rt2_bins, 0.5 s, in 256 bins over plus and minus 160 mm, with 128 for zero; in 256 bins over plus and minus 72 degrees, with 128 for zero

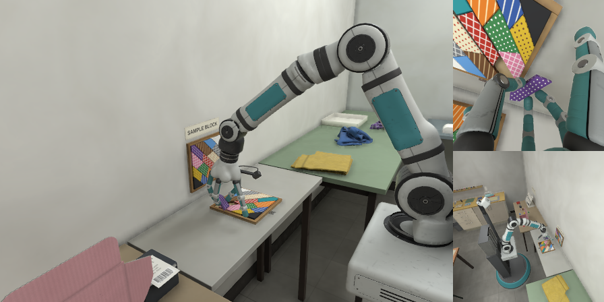R 612 61 64, 20 3 -98, 47 87 12, 26, tips 0 -22 147, 104 -34 136, 12 16 147, -12 17 147, -108 -35 134. Base. Camera 48 778 542, 57 -76 -32, -81 -59 -4

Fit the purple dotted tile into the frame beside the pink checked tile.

0 131 105 121 115 139 217 237 128 128 128 128 128 128 128 128 128 128 128 128 128 128 128 128 128 128
